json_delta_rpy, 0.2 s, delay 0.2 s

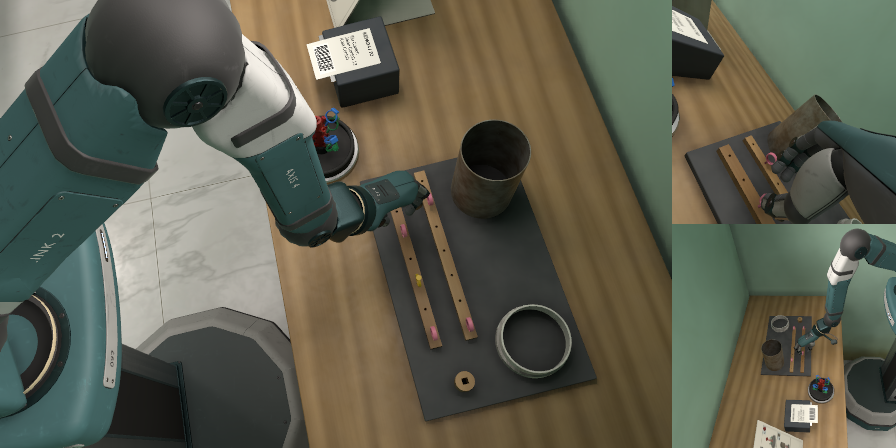R 518 147 85, 13 0 -99, 94 32 12, 24, tips 15 25 124, 24 63 125, 7 64 125. Base. Camera 418 -187 945, 1 36 -93, 97 -22 -8

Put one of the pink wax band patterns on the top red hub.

{"arm": {"position": {"x": 0.7, "y": -1.9, "z": -5.3}, "rotation": {"roll": 0.4, "pitch": -0.1, "yaw": -0.9}, "grip": 0.15, "thumb": {"thumb_x": 1.0, "thumb_y": 8.0, "thumb_z": -1.8}, "index": {"index_x": 0.0, "index_y": -3.3, "index_z": -0.3}, "middle": {"middle_x": 0.0, "middle_y": -4.0, "middle_z": -1.3}}}
